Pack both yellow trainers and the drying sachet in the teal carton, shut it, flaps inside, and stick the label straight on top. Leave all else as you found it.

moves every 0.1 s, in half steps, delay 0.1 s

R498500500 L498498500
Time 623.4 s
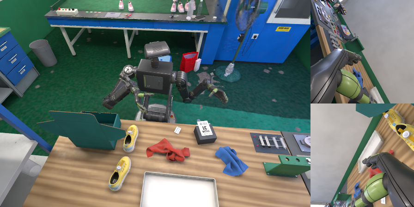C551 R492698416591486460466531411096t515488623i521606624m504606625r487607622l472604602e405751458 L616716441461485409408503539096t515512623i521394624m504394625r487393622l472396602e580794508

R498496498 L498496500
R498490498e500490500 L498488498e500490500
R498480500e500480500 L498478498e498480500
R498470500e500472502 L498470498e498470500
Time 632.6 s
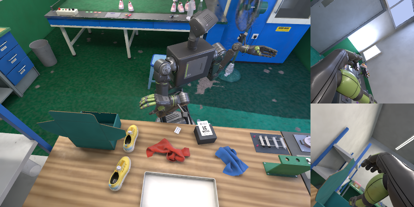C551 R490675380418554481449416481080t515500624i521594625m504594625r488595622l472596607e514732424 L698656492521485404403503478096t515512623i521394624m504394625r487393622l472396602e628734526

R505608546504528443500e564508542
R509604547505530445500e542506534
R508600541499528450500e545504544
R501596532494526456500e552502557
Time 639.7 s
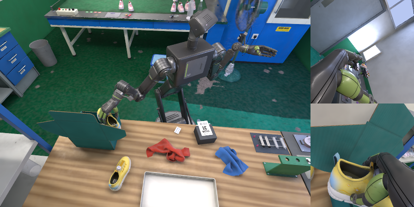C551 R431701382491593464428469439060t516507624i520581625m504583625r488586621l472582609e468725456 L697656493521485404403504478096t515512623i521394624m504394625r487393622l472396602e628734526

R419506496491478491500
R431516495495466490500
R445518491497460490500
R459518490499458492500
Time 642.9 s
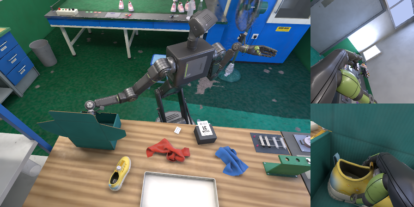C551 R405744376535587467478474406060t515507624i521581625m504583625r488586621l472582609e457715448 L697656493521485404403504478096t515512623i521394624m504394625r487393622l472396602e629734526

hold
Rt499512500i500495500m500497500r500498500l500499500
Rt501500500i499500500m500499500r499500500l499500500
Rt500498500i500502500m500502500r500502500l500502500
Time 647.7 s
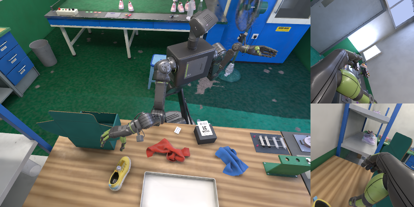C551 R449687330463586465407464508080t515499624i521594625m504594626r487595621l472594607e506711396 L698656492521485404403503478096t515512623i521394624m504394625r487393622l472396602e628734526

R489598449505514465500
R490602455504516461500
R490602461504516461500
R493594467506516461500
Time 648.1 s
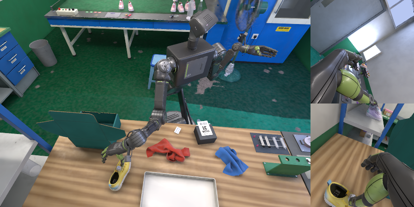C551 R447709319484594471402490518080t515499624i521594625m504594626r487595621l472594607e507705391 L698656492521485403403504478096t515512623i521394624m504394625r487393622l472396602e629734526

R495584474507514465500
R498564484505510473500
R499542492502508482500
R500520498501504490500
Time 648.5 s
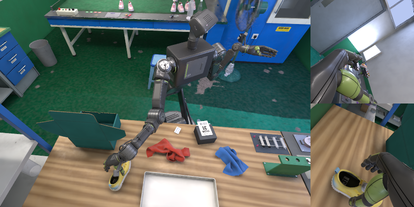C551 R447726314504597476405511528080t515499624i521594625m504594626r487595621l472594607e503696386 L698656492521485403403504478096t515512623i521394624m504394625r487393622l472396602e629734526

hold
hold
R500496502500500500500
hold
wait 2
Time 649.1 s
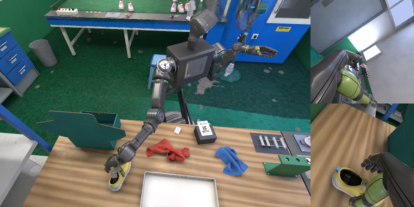C551 R447728314507597476405514529080t515499624i521594625m504594626r487595621l472594607e502694385 L698656492521485404403504478096t515512623i521394624m504394625r487393622l472396602e629734526

hold
R500496504
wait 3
R500506504t500503500i500499500r500496500l500498501
R498518504t500509501i500496501m500498500r500495500l500497501
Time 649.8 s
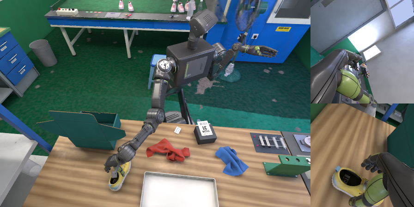C551 R447728314507597476405514529080t515499624i521594625m504594626r487595621l472594607e502694386 L698656492521485404403504478096t515512623i521394624m504394625r487393622l472396602e629734526

R496534504498502500500t500505500i500495500m500495500r500495500l500495502
R496548504t500504500r500495500
R498554504500502500500t500502500m500495500r500495500l500493501
R500550504t500503500i500496500m500495500r500495500l500496500
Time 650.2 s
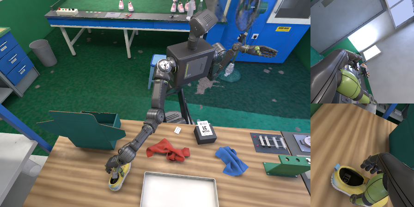C551 R446736315507597476406514530069t515506625i521589626m504590626r487589621l472590609e501697387 L698656492521485404403504478096t515512623i521394624m504394625r487393622l472396602e629734526

R500536502t500503500i500495500m500495500r500495500l500497500
R500524502m500495500r500499500l500497500
R500512502t500503500i500496500m500495500l500495500
Rt499499500i500495500m500495500r500501500
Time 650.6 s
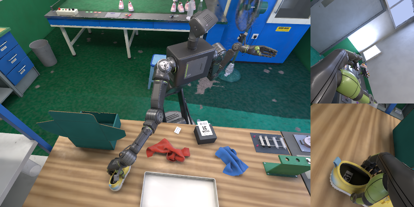C551 R446744315507597476406514530062t516508625i521585625m504585626r488584621l473584609e500699388 L698656492521485404403504478096t515512623i521394624m504394625r487393622l472396602e629734526

R500500500m500500499l500497500
Rt500504500i500499500m500499500r500499500l500501500
Rt501514499i500497499m500498499l500501500
Rt501523498i500493499m500495499r500497500
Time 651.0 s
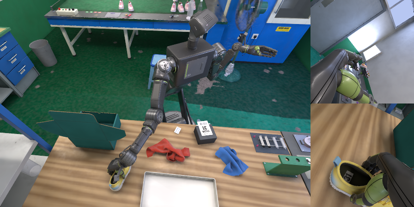C551 R446745315507597476406514530061t515506625i521581626m504582625r488585621l473581609e500699388 L698656492521485404403504478096t515512623i521394624m504394625r487393622l472396602e629734526

Rt501523497i500490499m500494499r500497500
R500498502t500523497i500488499m500492499l500499500
Ri500487499m500491499r500497500
R500490502
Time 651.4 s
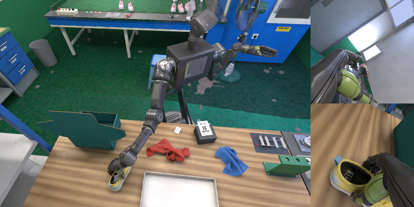C551 R446745315506597476406514530057t516510624i521582625m504582625r487584621l473582609e500699388 L698656492521485404403503478096t515512623i521394624m504394625r487393622l472396602e629734526

R502480504500500502500i500488499r500497500l500499500
R509464505501500508500
R519452508504500516500
R536446515509498527500
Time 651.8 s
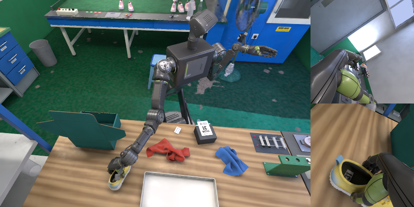C551 R447740316502597477405510530057t516510624i521582625m504582625r487584622l473581609e502700389 L697656492521485404403504478096t515512623i521394624m504394625r487393622l472396602e629734526

R551444523509496535500
R566454536510490541500
R573464549508486543500
R575476565510480541500
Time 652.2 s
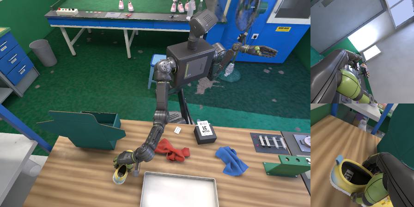C551 R458730322477596483405481525057t516510624i521582625m504582625r487583622l473581609e512708393 L698656492521485404403503478096t515512623i521394624m504394625r487393622l472396602e629734526

R570484578510476539500
R559490589511474535500
R547494594515472531500
R532494597519470526500e483560612
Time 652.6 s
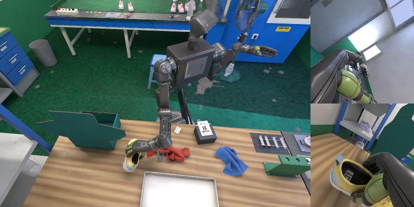C551 R472727339454587483411454506057t516510624i521582625m504582625r487583622l473581609e519726413 L698656492521485404403503478096t515512623i521394624m504394625r487393622l472396602e629734526

R514492597522468522500e446546608
R499490595526468520500e434534603
R487490588530468517500e439522594
R471486575534470515500e433510577
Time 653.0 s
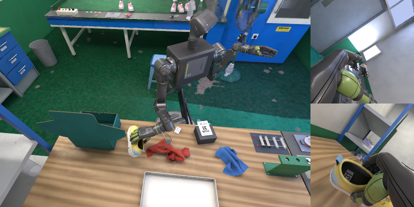C551 R474725360445582484422442477057t516510624i521582625m504582625r487583622l473581609e511737437 L698656492521485404403503478096t515512623i521394624m504394625r487393622l472396602e629734526

R460482564537472512500e422498562
R449478553537472506500e422490548
R440474542534470503500e428484539
R435466533530468497500e429480531
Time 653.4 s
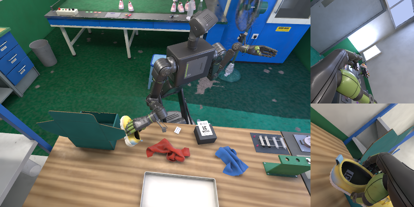C551 R465721374441581493434447446057t516510624i521582625m504582625r487583622l473581609e496737451 L698656493521485404403504478096t515512623i521394624m504394625r487393622l472396602e629734526

R432460527525466493500e426474525
R432456523519464488500
R435454518510462483500
R441454514504460480500t498523497l500499500e440468526
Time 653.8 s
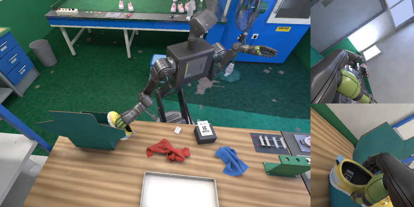C551 R450713379449586492449462423057t516510624i521582625m504582625r487583622l473581609e480732458 L697656493521485404403504478096t515512623i521394624m504394625r487393622l472396602e628734526

R445454513500460478500e440464526
R445456515498462476500e449468517
R443460516495462474500e458472506
R440466520499464472500
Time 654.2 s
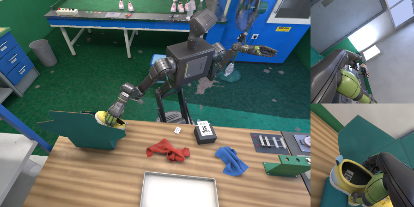C551 R438705382468593480468469410057t516510624i521582625m504582626r487583622l473580609e468724462 L697656493521484404403504478096t515512623i521394624m504394625r487393622l472396602e628734526

R436470524503466470500
R432480529509472469500
R431492533515476468500
R431504537525480469500e439430510
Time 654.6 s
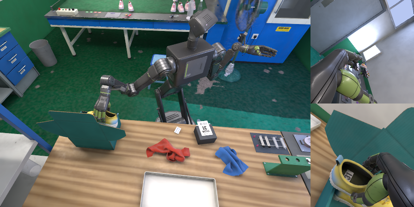C551 R424700388496598479484479404057t515510624i521582625m504582626r487583622l473580609e458716460 L697656493521485404403504478096t515512623i521394624m504394625r487393622l472396602e629734526

R433512539531484473500e436414528
R441516538532490477500e448418525
R451518533530494483500e462434506
R466516523525498489500
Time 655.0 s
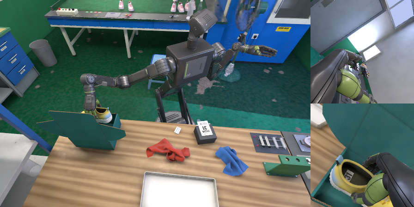C551 R411703398517599502493503400057t515510624i521582625m504582626r487584622l473580609e445700464 L697656493521484404403504478096t515512623i521394624m504394625r487393622l472396602e629734526

R481510512516500494500
R492504505508500497500
hold
hold
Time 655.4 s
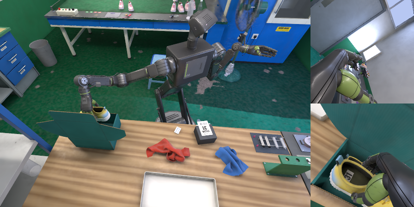C551 R407706401522597512495513401057t515510624i521582625m504582626r487584622l473580609e442693462 L697656492521485404403504478096t515512623i521394624m504394625r487393622l472396602e628734526

Rt501523497
hold
R504498498
R506498497
hold
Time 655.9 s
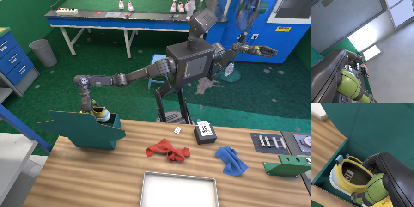C551 R407706401522597512494513401057t516510624i521582625m504582626r487584622l473580609e442693462 L697656493521485404403504478096t515512623i521394624m504394625r487393622l472396602e628734526

hold
hold
R504502498
R504512496
R503526494
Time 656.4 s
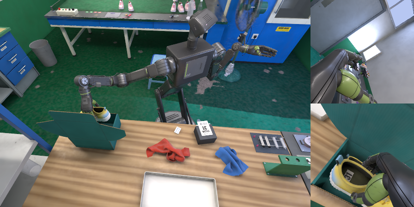C551 R407706401522597512494513401057t516510624i521582625m504582626r487584622l473580609e442694462 L697656493521485404403504478096t515512623i521394624m504394625r487393622l472396602e628734526

R505538493
R505554493
R505568493
R504574496
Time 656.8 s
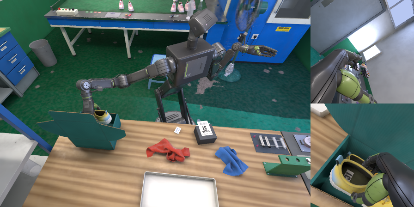C551 R408715399522597512494513401057t516510624i521582625m504582626r487584622l473580609e444698463 L697656492521485404403504478096t515512623i521394624m504394625r487393622l472396602e628734526

R502574500
R502568500
R502562500
R502554500
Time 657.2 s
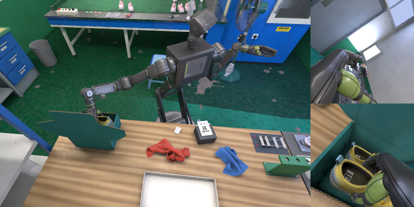C551 R408732399522597512495513401057t516510624i521582625m504582626r487584622l473580609e448704465 L697656493521485404403504478096t515512623i521394624m504394625r487393622l472396602e628734526

R502544500
R502532500
R504522498
R504512498
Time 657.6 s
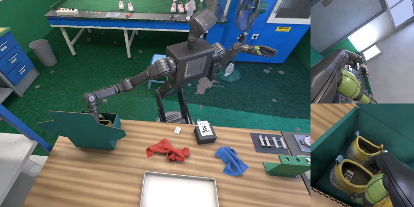C551 R408743399522597512495513401057t516510624i521582625m504582626r487584622l473580609e451707465 L697656492521485404403504478096t515512623i521394624m504394625r487393622l472396602e628734526

R502506500
hold
hold
hold
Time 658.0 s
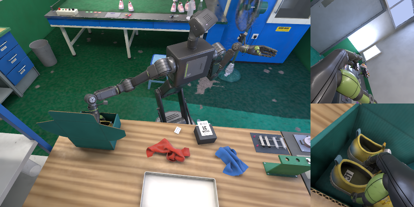C551 R408745399521597511495513401057t516510625i521582625m504582626r487583622l473580609e451708465 L697656493521485404403504478096t515512623i521394624m504394625r487393622l472396602e628734526

Rt500512499i500494500m500495499r500498500
Rt499500500i500500501m500499500r500500501
Rt500498500i500502500m500502500r500502500l500502500
Rt500498500i500503500m500503500r500503500
R502500500t500499500l500502500
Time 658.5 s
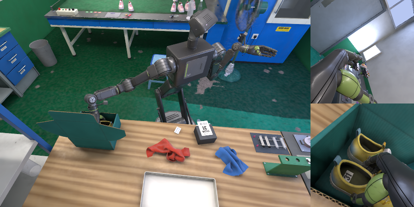C551 R408745399521597511495513401061t516507625i521583626m504583626r487585622l473581609e451708465 L697656493521485404403504478096t515512623i521394624m504394625r487393622l472396602e628734526

R502500498502500500500r500501500l500502500
Rt500499500i500501500m500502500r500501500l500502500
Rl500502500
hold
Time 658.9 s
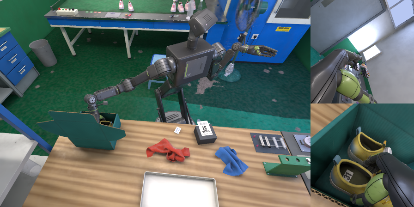C551 R408745399522597512495514401064t516506625i521585626m504586626r487587622l473584609e451708465 L697656493521485404403504478096t515512623i521394624m504394625r487393622l472396602e628734526

hold
R502492500
R502484500
R504470498i500501500l500504500
R504454496t499500500
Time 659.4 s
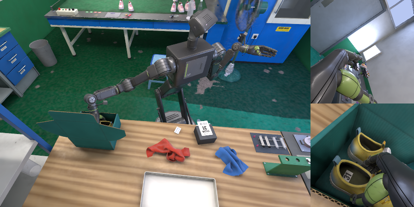C551 R408744399522597512495514401065t516506625i521586626m504586626r487587622l473585609e451708465 L697656492521485404403504478096t515512623i521394624m504394625r487393622l472396602e628734526

R501434494t499501500l499503500
R501418492
R503412488
R503418488
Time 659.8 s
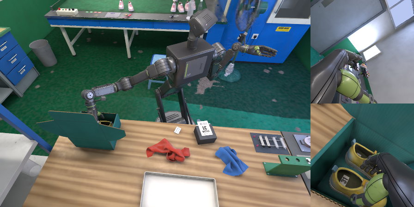C551 R408731398521597512495514401065t515506625i521586626m504586626r487587622l473589609e448703464 L697656493521485404403504478096t515512623i521394624m504394625r487393622l472396602e628734526

R503434490
R503456492
R501474494
hold
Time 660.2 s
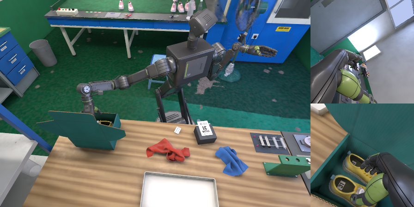C551 R408717396521597512495514401065t515507625i521586626m504586626r487587622l472589609e444698461 L697656492521485404403504478096t515512623i521394624m504394625r487393622l472396602e628734526

hold
hold
R504498500i500501500m500499500
Rt500496500i499506500m500488496r500493499l500498500
Rt499489500i496513500m501469482r501472489l502481501
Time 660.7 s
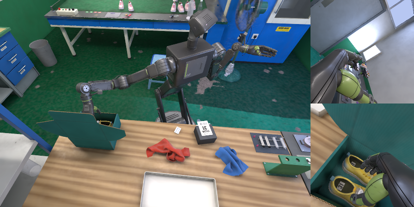C551 R408716396522597512495514401065t515507625i521587626m504586625r487587622l472589609e444697461 L697656493521485404403504478096t515512623i521394624m504394625r487393622l472396602e628734526

Rt500484499i495516499m502463463r502456466l505460489
Rt500485498i495512498m502472460r502463450l506454465
Rm501488472r502483458l504470454
hold
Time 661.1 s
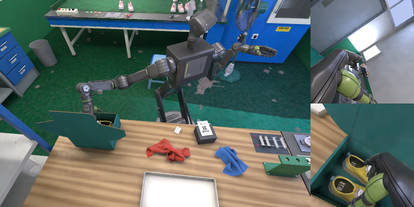C551 R408716396522597512495514401070t515490623i516605624m506545585r489540579l479541587e444697461 L697656493521485404403504478096t515512623i521394624m504394625r487393622l472396602e628734526

Rm500498493l500501483
Rm500500495r500500498l501501496
Rt500506501i500497501l501501497
R512498497498498502500t500511502i500489502
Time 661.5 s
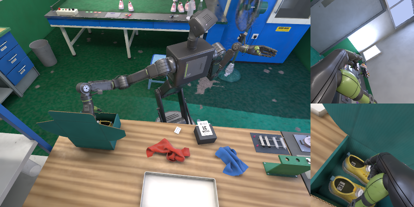C551 R408716396522597512495514401072t515488623i515605624m506544575r490540567l479538562e444697461 L697656493521485404403504478096t515512623i521394624m504394625r487393622l472396602e628734526

R523496494495492507500i500489501
R547494489491482511500t500507500i500494500
R569494485487474515500t500504500i500496500
R587494483485466516500t499500500i500498500
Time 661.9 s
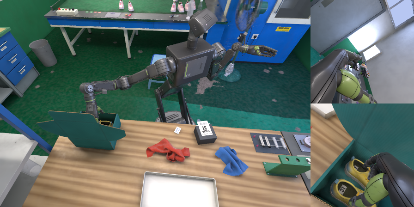C551 R414715394514599509503509400055t515499624i515594625m506544574r490540566l479539560e445700462 L697656493521485404403504478096t515512623i521394624m504394625r487393622l472396602e628734526

R599492482484460518500t500507501i500490501m500500499r500500499l500500499
R601494484483458516500t500503500i500498500m501500500r500501500
R601498488485456514500t501509500i501494500m500500498r500500499l500500498
R600504490487456509500t500498499i500504499m500500501r500500501l500501500e519522514
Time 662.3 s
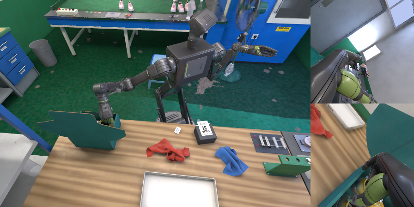C551 R434715390500600499532499405047t515504625i515588626m506544574r490540566l479539559e451708466 L697656493521485404403504478096t515512623i521394624m504394625r487393622l472396602e628734526

R598508494487454507500l500500501
R592514499486452505500l500500501
R591518501486452505500t500498500i500502500
R589522501486452503500
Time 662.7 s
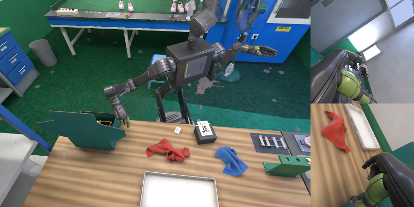C551 R455717390496599488563493422050t515502624i515591625m506544575r490540566l479539560e455712469 L697656493521485404403504478096t515512623i521394624m504394625r487393622l472396602e629734526

R587524504488452503500
R587524506488452503500
R585524508488452501500
R583524508488450499500
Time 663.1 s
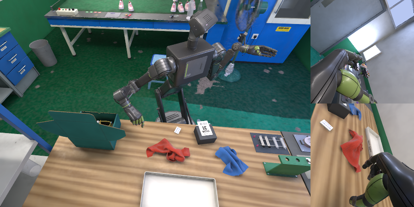C551 R474722390499597478586489451051t515502624i515592625m506544575r490540566l479539560e460717470 L697656493521485404403504478096t515512623i521394624m504394625r487393622l472396602e629734526

R581522508488452501500
R583520508490452501500
R583518508490452501500
R583516508488452501500
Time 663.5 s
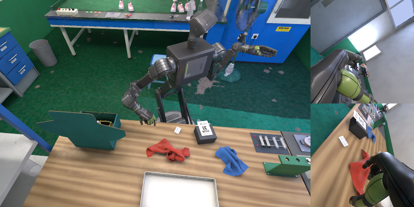C551 R492727392508595470598488486051t515502624i515592625m506544575r490540566l479539560e463719470 L697656493521485404403504478096t515512623i521394624m504394625r487393622l472396602e629734526

R583516508488452501500
R583516508488450499500e507510469
R583514508488450499500e508512463
R581514510490452499500
